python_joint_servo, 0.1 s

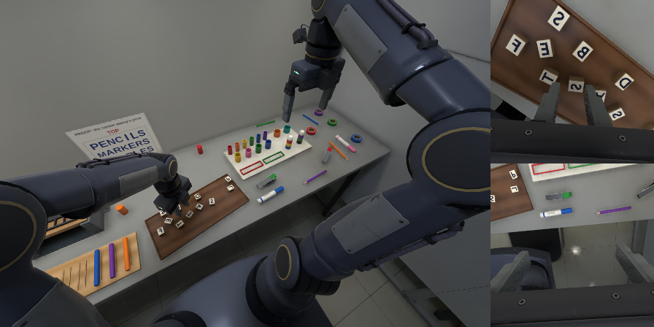R joints 27 -3 23 73 -20 107 -11, 336 -365 377, 0 0 -100, 0 -100 0, 110. L joints -46 36 -19 105 -9 51 75, 397 23 73, 0 1 -100, 64 -77 0, 31. Torso joints 437. Base. Camera 41 -37 648, 58 -30 -76, -46 -89 0
right.servo_j([0.475, -0.061, 0.395, 1.281, -0.341, 1.871, -0.187])
right.gripper.move(0.110)
left.servo_j([-0.804, 0.627, -0.335, 1.837, -0.151, 0.886, 1.311])
left.gripper.move(0.031)
torso.move(0.437)
base.move(0.000, 0.000, 0.000)

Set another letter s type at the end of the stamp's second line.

left.servo_j([-0.804, 0.672, -0.314, 1.847, -0.139, 0.834, 1.310])
